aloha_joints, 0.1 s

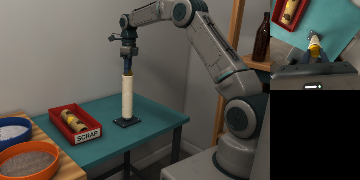R joints 5 44 10 62 -7 74 -37, 701 1 276, 1 0 -100, 66 -75 0, 32. Torso joints 512. Camera -271 608 603, 78 -52 -35, -55 -84 3
[0.092, 0.773, 0.177, 1.083, -0.123, 1.283, -0.648, 0.29, 0.512]

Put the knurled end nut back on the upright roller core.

[0.036, 0.771, 0.068, 1.082, -0.045, 1.293, -0.187, 0.00, 0.512]
